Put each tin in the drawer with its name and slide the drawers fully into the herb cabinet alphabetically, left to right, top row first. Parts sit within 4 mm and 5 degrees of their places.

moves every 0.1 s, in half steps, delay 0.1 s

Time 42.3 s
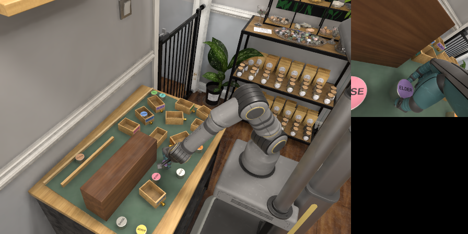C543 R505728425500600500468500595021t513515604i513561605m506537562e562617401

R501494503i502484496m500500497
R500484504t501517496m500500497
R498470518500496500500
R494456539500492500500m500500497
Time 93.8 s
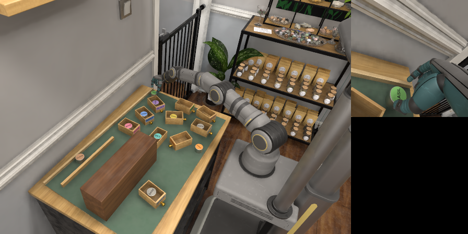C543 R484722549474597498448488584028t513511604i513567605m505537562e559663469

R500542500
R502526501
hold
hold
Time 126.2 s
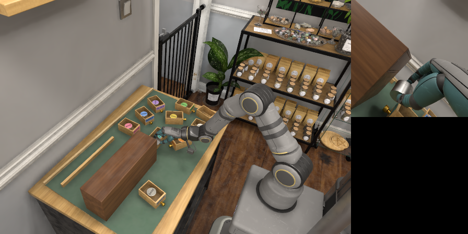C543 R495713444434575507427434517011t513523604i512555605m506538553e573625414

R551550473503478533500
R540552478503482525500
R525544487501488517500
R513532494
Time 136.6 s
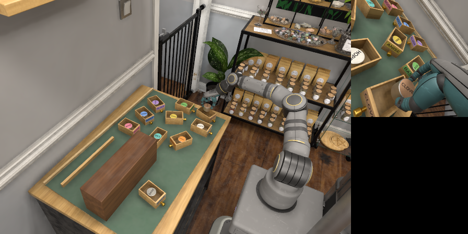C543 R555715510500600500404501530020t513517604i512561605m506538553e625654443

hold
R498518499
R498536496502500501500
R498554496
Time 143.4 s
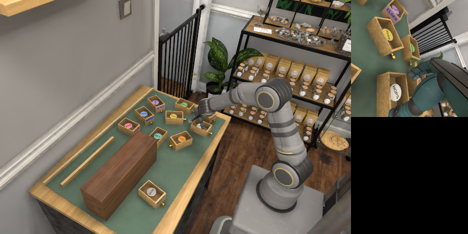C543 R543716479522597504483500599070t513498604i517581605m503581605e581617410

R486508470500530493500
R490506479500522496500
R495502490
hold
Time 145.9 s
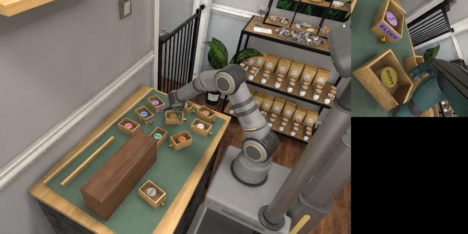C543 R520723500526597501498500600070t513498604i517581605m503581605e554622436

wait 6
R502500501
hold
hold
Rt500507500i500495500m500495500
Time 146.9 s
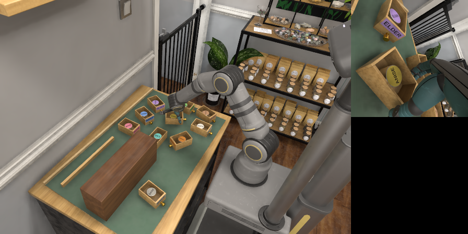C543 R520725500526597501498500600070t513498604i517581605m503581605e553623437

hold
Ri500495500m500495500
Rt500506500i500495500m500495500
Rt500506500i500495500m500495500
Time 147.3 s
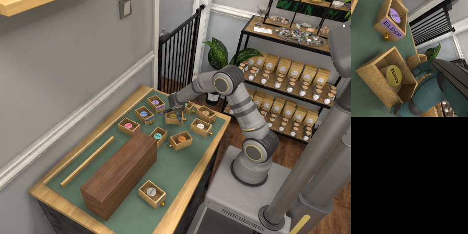C543 R520725500526597501498500600059t513504604i517576605m503576605e553623437

Rt500506500i500495500m500495500
Rt500506500i500497500m500499500
Rt501517499i500490500m500496500
Rt501527496i500484499m500492499
Rt502529495i500482498m500490498
R500498500t502529495i500480498m500489499
R500494500498500503500
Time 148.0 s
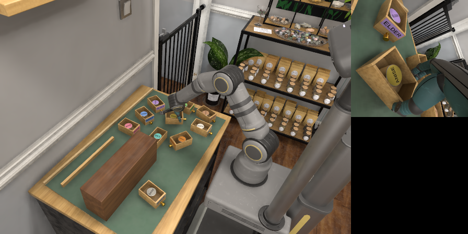C543 R520725500526597501498500600052t513508604i518573605m503573605e553623437

R498484499498498506500
R493472496500494507500t502529494m500490498
R486462489501484506500
R474454481500472504500
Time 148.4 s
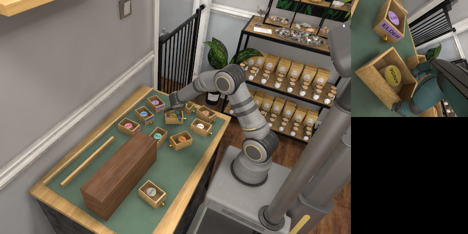C543 R519722499523597501496500600052t513507605i518572605m503573605e555621435

R465452473499462502500
R457450470499456502500
R455454466500454500500
R452456467500452500500
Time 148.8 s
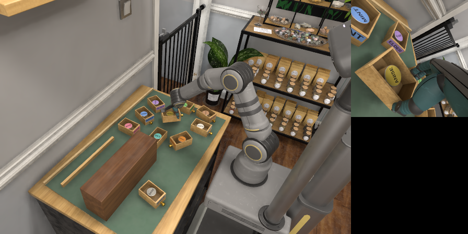C543 R514715495521598505477500597052t513508605i518572605m503573605e559617432

R453460465500452500500
R452462467500452500500
R453466465500452500500
R453466465500452500500
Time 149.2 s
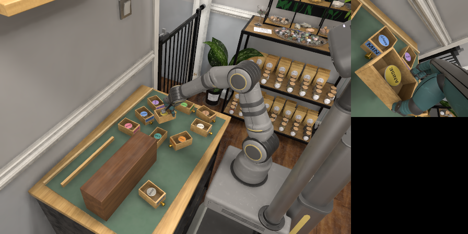C543 R506708490519598511450500587052t513508605i518572605m503573605e563613428

R453466465499452502500
R454468468497452501500
R454468468500452500500
R454468468500452500500
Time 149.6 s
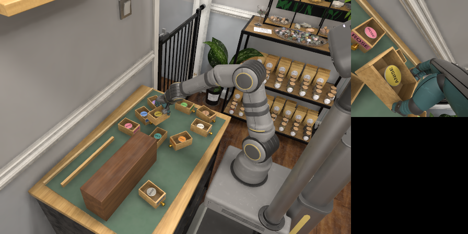C543 R497702484515598516428500569052t513508605i518572605m503573605e566611426

R455468466500452500500
R454466468500452500500
R454466468500452500500
R455468466500452500500
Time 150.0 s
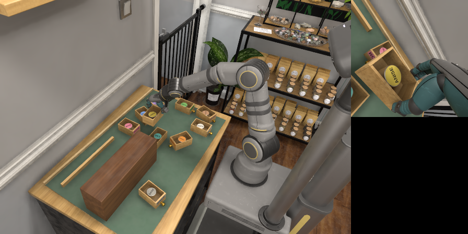C543 R488696477509598520409500542052t513508605i518572605m503573605e570611429

R455468466498452499500
R454468468498450499500e517520551
R454468468499450502500e514524556
R454468468499450502500e509528556
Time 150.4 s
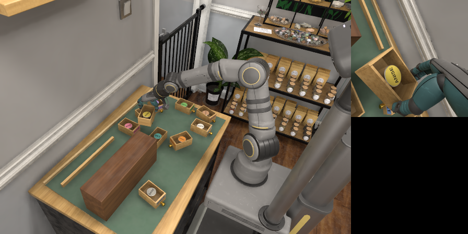C543 R480691471504598522401501514052t513508605i518572605m503573605e572614437

R454470468499452502500e501532553
R454474468500452500500e492538552
R454482468500452500500
R454488468500452500500
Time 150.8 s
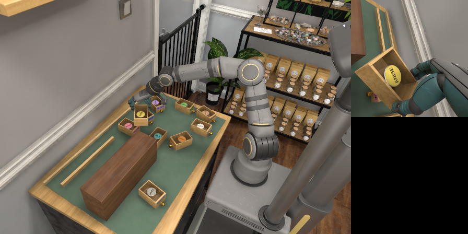C543 R472686466497598522401501485052t513508605i518572605m503573605e572620446

R455494466500452500500
R454496468499452502500
R454498468499452502500
R454500468500452500500
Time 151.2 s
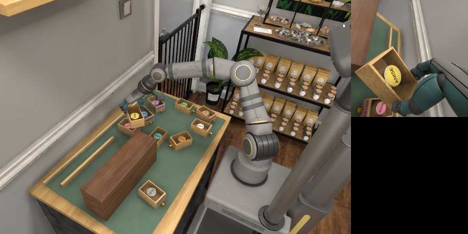C543 R463684460491598520410500457052t513508605i518572605m503573605e566629453

R454502468500452500500
R454508468500452500500
R456524469500454500500
R459548471500458500500
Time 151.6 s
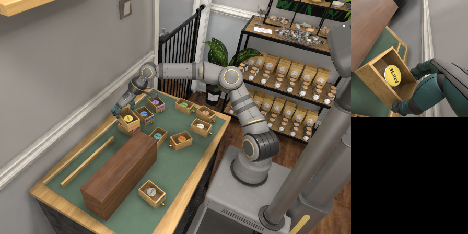C543 R455685454486598516426500433052t513508605i518572605m503573605e555639454

R467570474500464500500
R477582480500474500500
R490574486500484500500
R498554492500492500500
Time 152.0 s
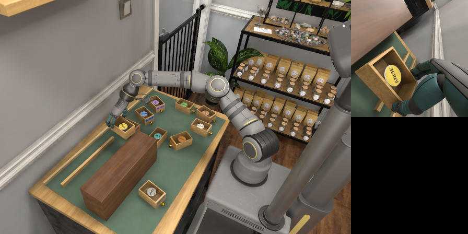C543 R449697450483598513441501419052t513508605i518572605m503573605e547649454

R503530495
hold
hold
hold
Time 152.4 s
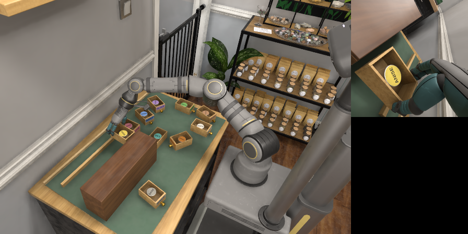C543 R450703449483598513443501418052t513508605i518572605m503573605e547650454

hold
R503492499505500508500
R507486497509502515500
R510486495509502515500
R513490494t503529494i498481497m501490498
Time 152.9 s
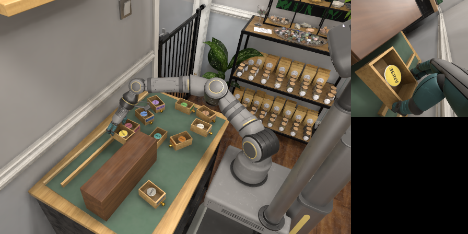C543 R450702449479597515443500418052t513508605i518572605m503573605e549649456

R512496493
R510498495
R510494499
R508492505498500499500
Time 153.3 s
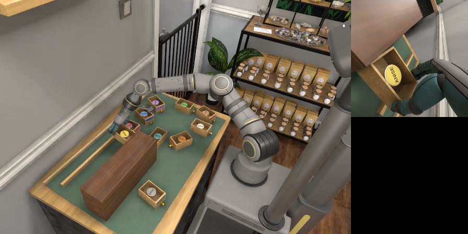C543 R452701448475595518442500418052t514508605i516572605m504572605e554645457

R506496502494494494500
R503504495493490488500
R505510489493488486500
R505510489492490487500
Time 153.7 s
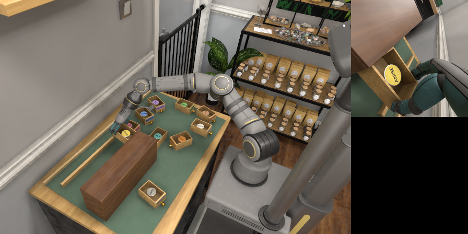C543 R453701448479597514445500416052t514508605i516572605m504572605e552647457

R505506492494492491500
Rt500529494i500481498m501490499
hold
R500498500
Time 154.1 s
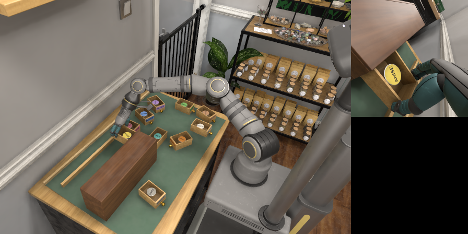C543 R454702446483598510449500414052t514508605i517572605m504572605e550649456

hold
hold
R507500497
R515500491
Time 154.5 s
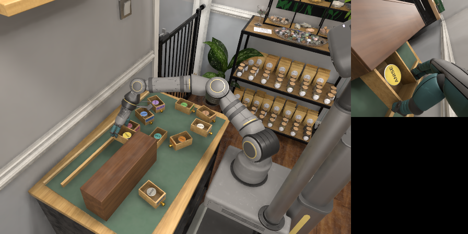C543 R454702446483598510449500414052t513508605i517572605m504573605e550649456

R531500482e532486516
R541500474
R545500474
R539498477
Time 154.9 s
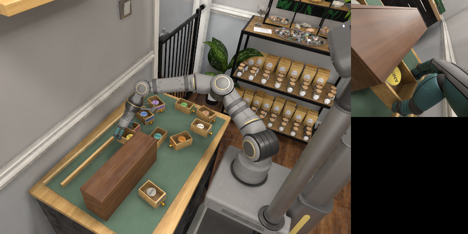C543 R459703443483598510449500414052t513508605i517572605m504573605e554647458

R525500487
R512500493
hold
hold
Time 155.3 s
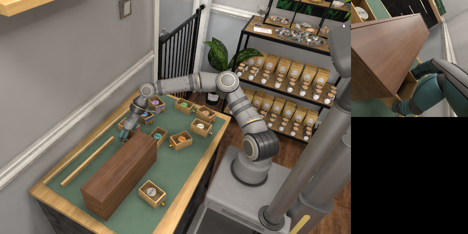C543 R463703440483598510449500414052t513508605i517572605m504573605e559644459

hold
Rt501515499i500490500m500495500
Rt501500500i500499500m500499500
Rt500499500i500501500m500501500
Rt500499500i500502500m500502500
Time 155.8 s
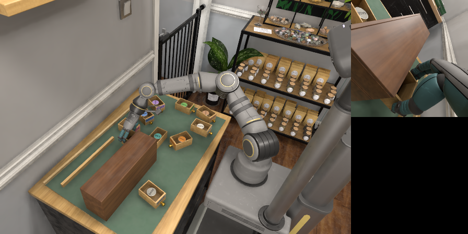C543 R463703440483598510449500414055t513505605i517573605m504574605e559644459

Rt500499500i500502500m500503500
Rt500498500i500503500m500503500
Rt500492500i500506500m500506500
Rt500494500i500505500m500504500
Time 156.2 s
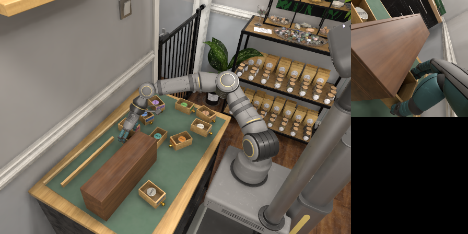C543 R463703440483598510449500414060t513504605i517576605m504577605e559644459

Rt500496500i500502500m500501500
Rt499500500
R488498507t500501500
R469498518
R452500526501506498500
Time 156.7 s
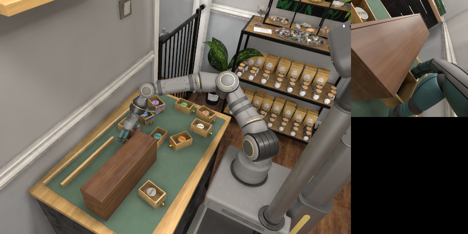C543 R462702441483598510449500414067t513499605i517579605m504579605e557645459

R448504526500514493500
R453506517500524488500
R463508509498532484500
R469508504498538482500
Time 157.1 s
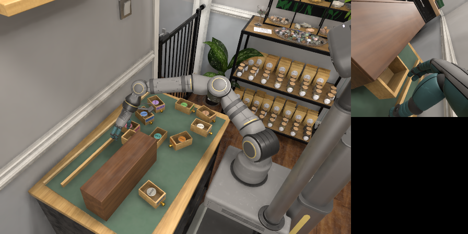C543 R454703445487599511443502418066t513500605i517579605m504579605e550648456

R473508501498540482500
R474508500496542481500
R476510501495542482500
R475510498494538484500
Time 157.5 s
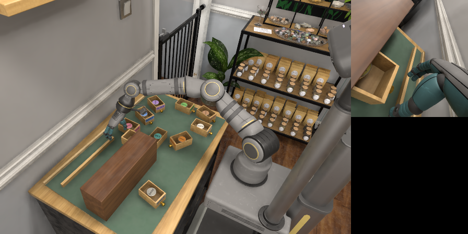C543 R449705445503599510424509435066t513500605i517579605m504579605e542648449

R473512490494532487500
R478512483495522490500
R485510479
R500506478
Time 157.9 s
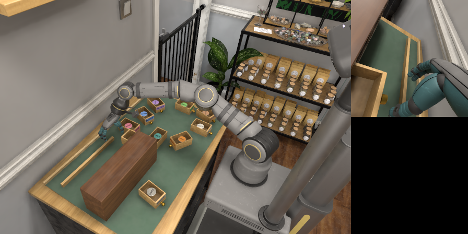C543 R445707443512599505415513449066t513500605i517579605m504579605e537651444

R513502480
R530498479
R544498476
R548498474e545458527
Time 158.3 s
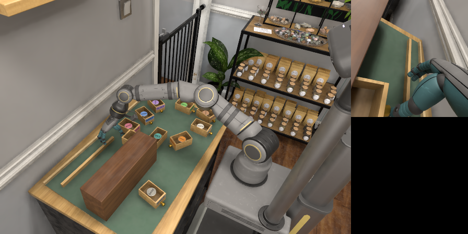C543 R447708440513599505414513450066t513500605i517579605m504579605e539648445

R540500478
R526500486
R513500494
hold
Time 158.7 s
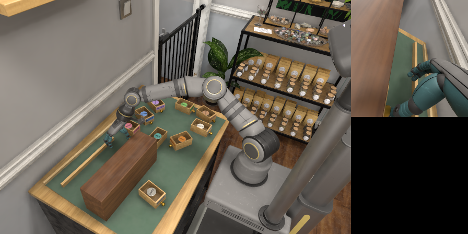C543 R454708436512599505414513450066t513500605i517579605m504579605e546642449

hold
hold
R498492506500504500500t501498500i500501500m500502500
R496482514500508500500t501497500
R503464528502516501500
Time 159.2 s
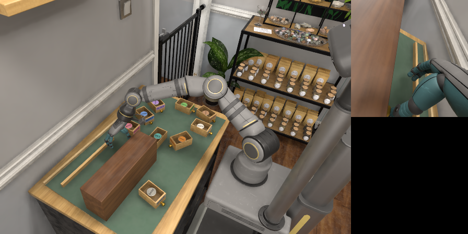C543 R454707436513599504414513452069t513499605i517580605m504580605e546641448

R514452538502526504500t500499500
R532444547502536504500
R543446552504542505500
R549464553505546503500
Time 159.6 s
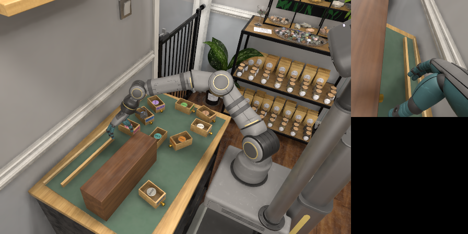C543 R458698443511599504406512469070t513497605i517580605m504580605e553633448

R551482554505548503500
R551500554503548502500
R552508555503548502500
R553514554504546500500
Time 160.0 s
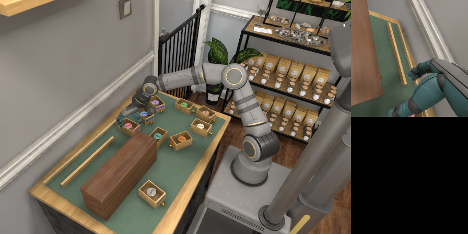C543 R467697453510599503401510497070t513497605i517580605m504580605e561623444

R553514554506546502500
R552514553506546502500
R551514554506548502500
R549514553506548502500
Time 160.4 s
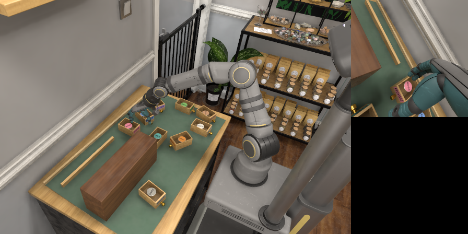C543 R476700462510599503404509525070t513497605i517580605m504580605e565617438

R551514554507548500500
R551514554506548499500
R551514554506548499500
R551514554506548499500
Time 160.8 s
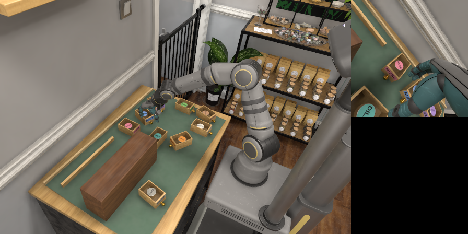C543 R484702470511599503413508549070t513497605i517580605m504580605e565614433

R551514554506546499500
R551514554507546497500e495500490
R551514554507548497500
R551516554507548497500
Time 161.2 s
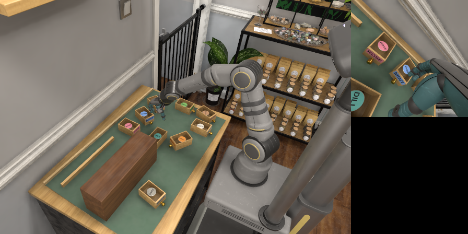C543 R494705480513599503433506574070t513497605i517580605m504580605e564613429

R551516554505548496500
R551516554505548496500
R551514554505548496500
R551514554505548496500
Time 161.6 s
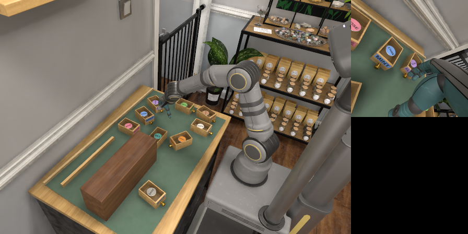C543 R502707488516599502454505589070t513497605i517580605m504580605e562614429

R551514554505548496500
R551516554505548496500
R551516554503546495500
R552514555503546495500
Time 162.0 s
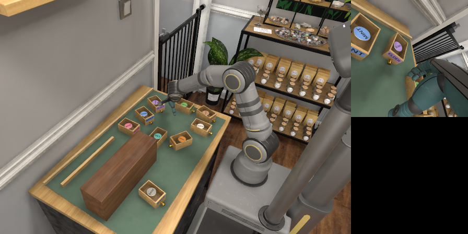C543 R511710498518598500482504598070t513497605i517580605m504580605e559616431

R551514557503548495500
R551514554503548495500
R551516554502548494500
R551516554502546494500
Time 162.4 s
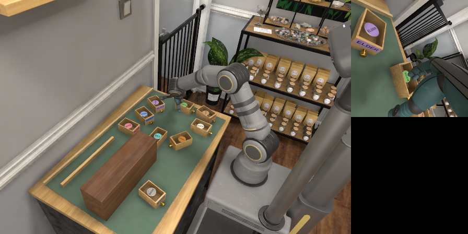C543 R521713508521598495514502599070t513497605i517580605m504580605e555622437

R551516557502546494500e489540543
R549514553502546494500
R547516549502542494500
R537520538500534496500
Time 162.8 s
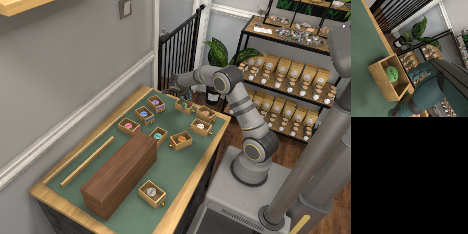C543 R530716517522597489541501591070t513497605i517580605m504580605e553629444

R526528529499524497500
R514534516
R507538507501506498500
R502534501
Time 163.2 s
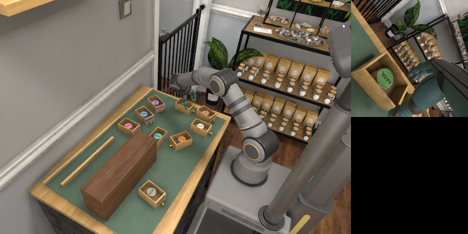C543 R533720521522597487550501586070t513497605i517580605m504580605e552634448

R500528500
hold
R500508500
hold
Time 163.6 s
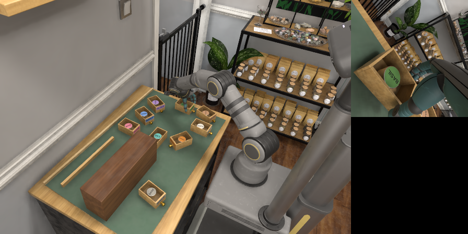C543 R533725521522597487551500586070t513497605i517580605m504580605e551636449

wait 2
R498500499t500503500i500498500m500497500
R497500498t500505500i500495500m500495500
hold
Rt500504500i500496500m500495500
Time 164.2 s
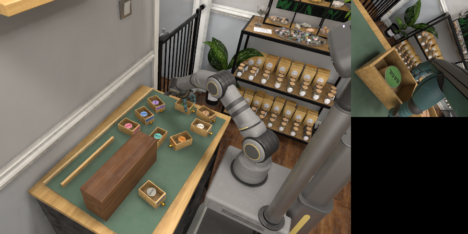C543 R533725521522597487551500586066t513500605i517578605m504578605e551637449

Rt500504500i500495500m500495500
Rt500504500m500495500
Rt500504500i500495500m500495500
Rt500501500i501500500m499500500
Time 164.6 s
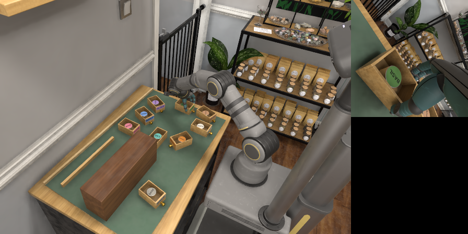C543 R533725520522597487551500586055t513504605i517572605m504572605e550637449

Rt500510500i500495500m500498500
Rt500519499i500489499m500495499
R500496500501500503500t501525497i500485498m500492498
R499490497502498504500
R496480495503496507500t501524496i500484498m500490498
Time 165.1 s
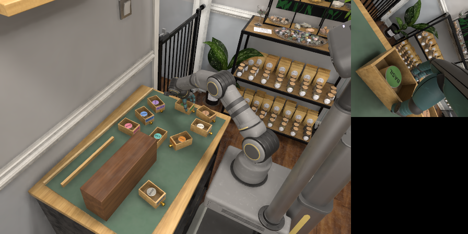C543 R533725520522597487551500586053t513506605i518571605m504572605e551636449

R490470489503490507500
R478464479502480504500
R467462469501470503500m500491499
R457464460500460500500
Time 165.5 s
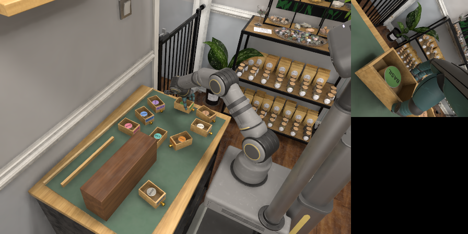C543 R531721519519598490546500589052t513506604i518571605m504572605e552632446

R454468456500456500500
R451470454500454500500
R451472454500454500500
R449470453500452500500
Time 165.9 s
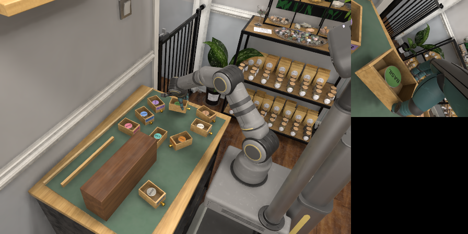C543 R523715511521598496519500598052t513506604i518571605m504572605e554623438

R451472451499452502500
R451470451499452502500
R451472454500454500500
R451472454500454500500
